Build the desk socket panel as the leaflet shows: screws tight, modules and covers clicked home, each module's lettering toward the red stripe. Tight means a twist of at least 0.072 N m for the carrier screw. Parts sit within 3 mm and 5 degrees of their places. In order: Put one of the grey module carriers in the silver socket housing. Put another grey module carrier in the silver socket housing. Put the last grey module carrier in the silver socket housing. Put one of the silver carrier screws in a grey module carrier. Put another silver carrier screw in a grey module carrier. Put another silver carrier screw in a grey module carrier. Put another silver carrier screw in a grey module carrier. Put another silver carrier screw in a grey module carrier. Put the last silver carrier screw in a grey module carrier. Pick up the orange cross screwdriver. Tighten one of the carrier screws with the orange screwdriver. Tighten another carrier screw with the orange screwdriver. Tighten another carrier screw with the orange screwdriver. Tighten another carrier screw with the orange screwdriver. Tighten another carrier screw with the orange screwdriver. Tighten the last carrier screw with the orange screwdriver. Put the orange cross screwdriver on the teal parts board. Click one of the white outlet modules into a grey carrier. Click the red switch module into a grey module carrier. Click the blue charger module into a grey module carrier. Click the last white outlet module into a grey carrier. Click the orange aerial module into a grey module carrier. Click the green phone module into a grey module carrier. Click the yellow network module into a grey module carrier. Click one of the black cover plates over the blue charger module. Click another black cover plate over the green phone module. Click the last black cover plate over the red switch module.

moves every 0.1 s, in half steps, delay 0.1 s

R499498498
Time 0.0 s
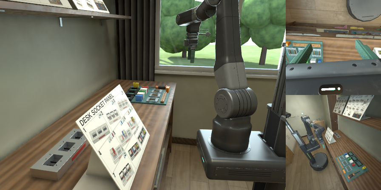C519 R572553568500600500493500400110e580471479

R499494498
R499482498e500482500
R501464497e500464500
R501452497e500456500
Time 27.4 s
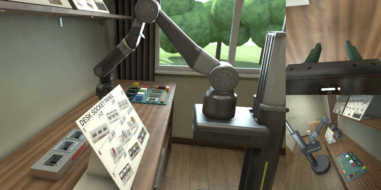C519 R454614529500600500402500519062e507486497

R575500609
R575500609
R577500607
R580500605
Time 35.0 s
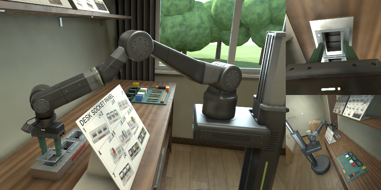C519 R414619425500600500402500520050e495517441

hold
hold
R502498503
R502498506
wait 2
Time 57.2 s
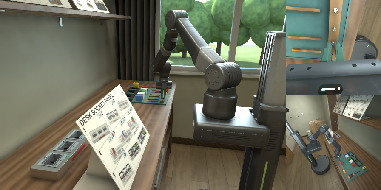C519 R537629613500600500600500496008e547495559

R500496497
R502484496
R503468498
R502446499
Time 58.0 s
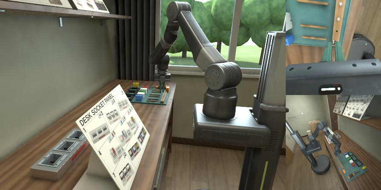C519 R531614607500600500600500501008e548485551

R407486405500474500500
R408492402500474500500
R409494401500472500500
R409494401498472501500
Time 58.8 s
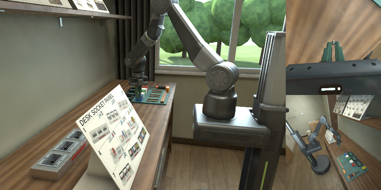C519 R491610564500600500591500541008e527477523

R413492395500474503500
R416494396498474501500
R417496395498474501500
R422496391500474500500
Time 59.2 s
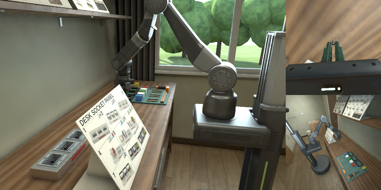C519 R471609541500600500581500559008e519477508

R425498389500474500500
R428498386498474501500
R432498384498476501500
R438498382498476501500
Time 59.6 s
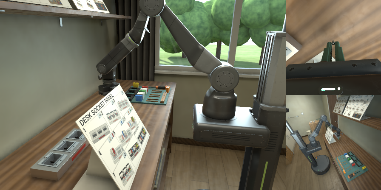C519 R455608516500600500568500574008e512480493

R442500381498476501500
R445500378500476500500
R448502376500478500500
R453502375498478501500
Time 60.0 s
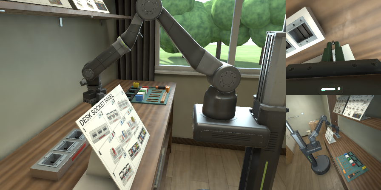C519 R441609490500600501553499585008e507484478

R459504373498478501500
R463504372498480501500
R467504371498480501500
R469504370498480501500
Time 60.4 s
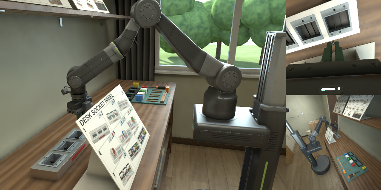C519 R432610461500600500539500592008e504491462

R472506371500482500500
R475508378500482500500
R479512390498480501500
R485518418498486501500
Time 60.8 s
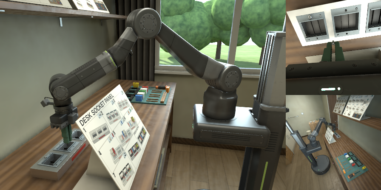C519 R426612433500600501525499597008e502500447

R490524447
R496524475
R500520493
R501508502
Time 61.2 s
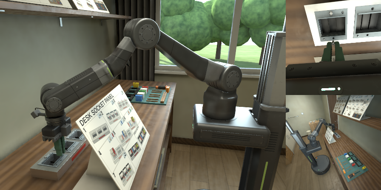C519 R424617423500600500521500598008e500508440

hold
hold
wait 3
R502498503
R504498505500498500500
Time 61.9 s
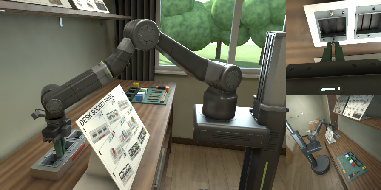C519 R424618423500600500521500598008e500508440

hold
hold
hold
R501508502
R500518500
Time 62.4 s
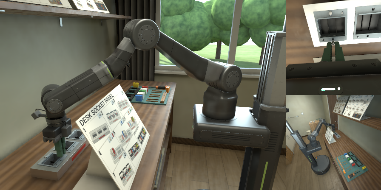C519 R424618423500600500520500598008e500508440

R500516500
R500506500
R501502502
R504500502
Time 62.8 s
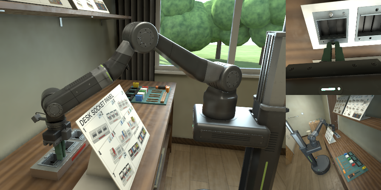C519 R423621423500600500520500598008e499511439

R504500502
R501500502
R501502502
R503502500
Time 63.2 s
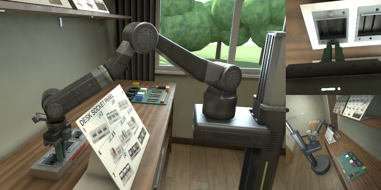C519 R423622423500600500520500598008e499511439

R504504502
R501506502
R501504502
hold
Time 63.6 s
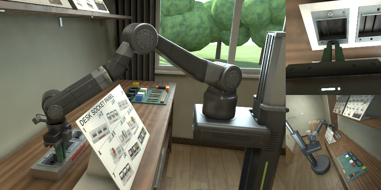C519 R424623423500600500520500598008e498512439

hold
R501498502500500500512
hold
hold
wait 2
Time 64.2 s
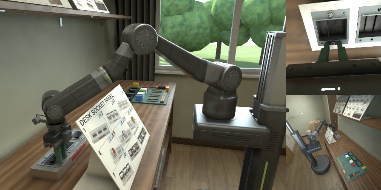C519 R423624423500600500520500598020e498512439

hold
R503498500
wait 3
R502484503
R504470509498502501500
R512460549498508501500
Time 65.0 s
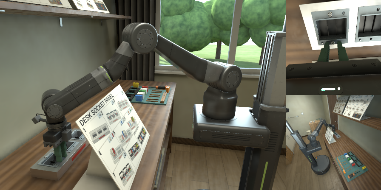C519 R424621424500600500521500598020e499510440

R522460591500512500500
R528470619500516500500
R531484630500518500500
R532492634500520500500
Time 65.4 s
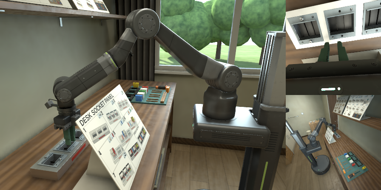C519 R428615444499600500530501595020e501500449

R535492635500520500500
R538492632502518499500
R539492631502518499500
R544494630500520500500
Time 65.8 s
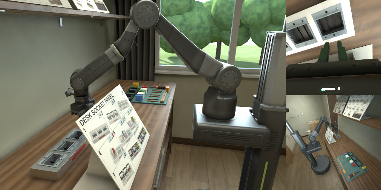C519 R437613477500600500545500589020e503490469

R548496629500522500500
R554496627502522499500
R557496625502524499500
R561496622501524502500
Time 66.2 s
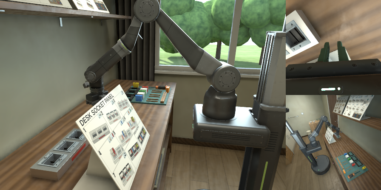C519 R446613502500600499558500581020e505486481

R562498621501524502500
R566498620502524499500
R571500617502524499500
R574500614500524500500
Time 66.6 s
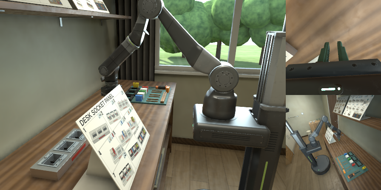C519 R460613528500600500572501569020e511482497

R576500613500524500500
R579500611502526499500
R582502608502526499500
R586502606502526499500
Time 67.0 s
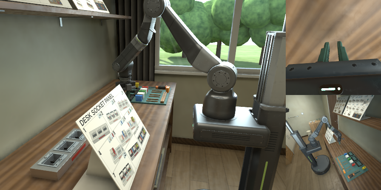C519 R477613553500600499584501554020e518481513

R587504605502526499500
R588504602500526500500
R588502602500526500500
R589502603502528499500
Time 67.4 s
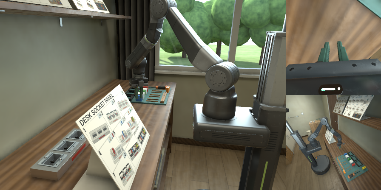C519 R496614577499600499593501536020e526481529

R590502602502528499500
R591502599502526499500
R592502598502526499500
R592504598502528499500
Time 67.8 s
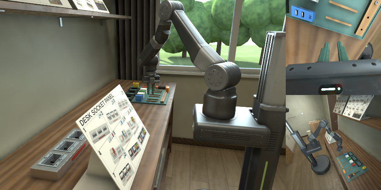C519 R516615600500600499599500516020e537484543

R591506597501528502500
R585518591501526502500
R576532580502522499500
R546540548502512499500
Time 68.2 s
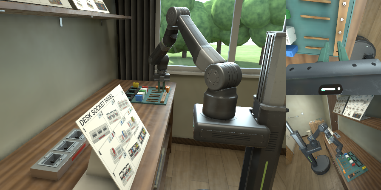C519 R535619621499600500600501495020e548491557

R515536513502504499500
R500520497
hold
hold
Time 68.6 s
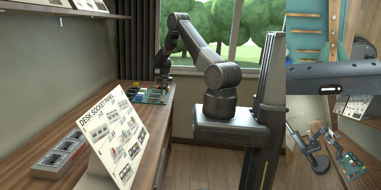C519 R539625625500600500600500492020e550498563

hold
hold
hold
R499498496
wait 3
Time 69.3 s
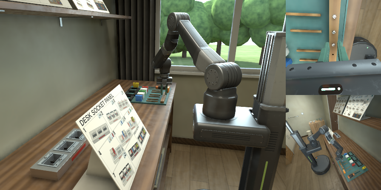C519 R539625624500600500600500492020e550498563

R500506497
R500514497
R500518497
R500514497
R500508497
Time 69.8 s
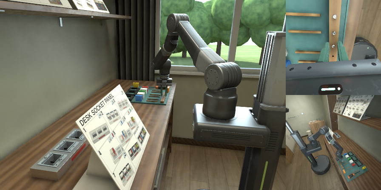C519 R539628624500600500600500492020e549499564

hold
hold
hold
R502498499500500500494
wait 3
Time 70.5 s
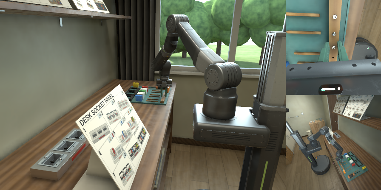C519 R539629624500600500600500492020e549500564

R500498497500500500495
hold
R500498497500500500497
R502498499
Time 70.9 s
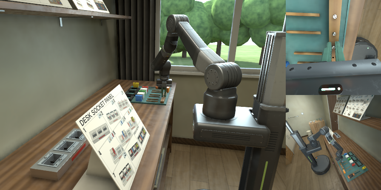C519 R539629624500600500600500492009e549500564

R502490499
R502476499
R500458497
R500438497
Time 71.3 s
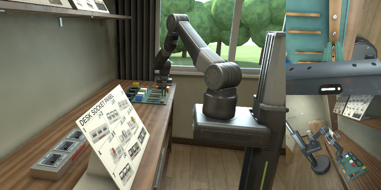C519 R539627624500600500600500492008e549499563

R483432475501494502500
R453444435500484500500
R429464403500476500500
R418484392500474500500
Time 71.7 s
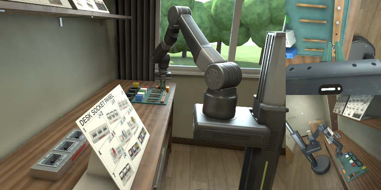C519 R534614618500600500600500497008e549489555

R418496389500474500500
R418498389498474501500
R418498389498474501500
R416498390500472500500
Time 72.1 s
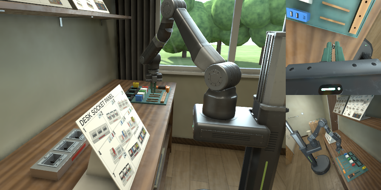C519 R515612594500600500598500517008e539481541

R417498387500472500500
R418498389498474501500
R418498389498474501500
R418498389500474500500
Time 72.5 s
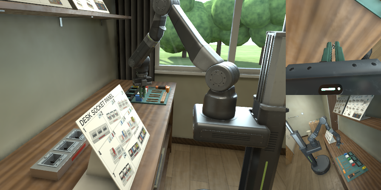C519 R497612570500600500593500537008e528478526

R418498389500474500500
R418498389498474501500
R418498389498474501500
R420498388498474501500
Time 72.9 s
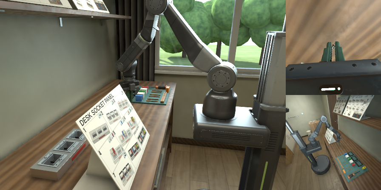C519 R478612546500600500583500555008e519478510

R420498388498474501500
R421498389498474501500
R419496391500472503500
R420498388501472502500
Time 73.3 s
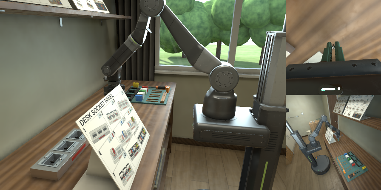C519 R460612521500600500570500571008e512481495

R420498388500474500500
R421498389498474501500
R421498389498474501500
R422498388498474501500
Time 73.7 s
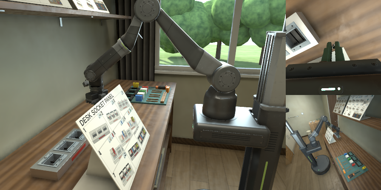C519 R442612496500600500554500584008e505487480

R422498388498474501500
R422498388498474501500
R425500391500474500500
R428504396500474500500
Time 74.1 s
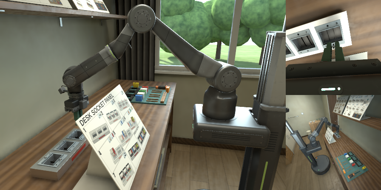C519 R424612471500600500536500593008e499497466

R440510415498478501500
R458520442498486501500
R477522467498494501500
R492520486
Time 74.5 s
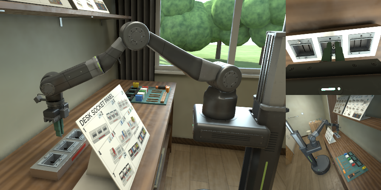C519 R411614452501600500521500598008e493512456

R500514500
R502506503
hold
hold
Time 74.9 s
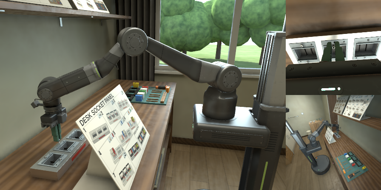C519 R410618451500600500520500598008e491515455

hold
hold
R504498505
hold
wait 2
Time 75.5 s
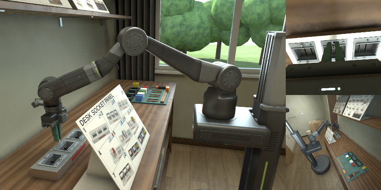C519 R410618451500600500520500598008e492515455

R502510503
R501520504
R500516503
R501506502
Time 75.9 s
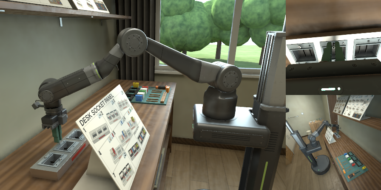C519 R410621451500600500520500598008e491516455

hold
R504500502
R503502500
R501502502
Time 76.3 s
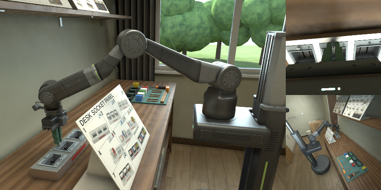C519 R410622451500600500520500598008e491517455

R503502500
hold
R503502500
R501506502
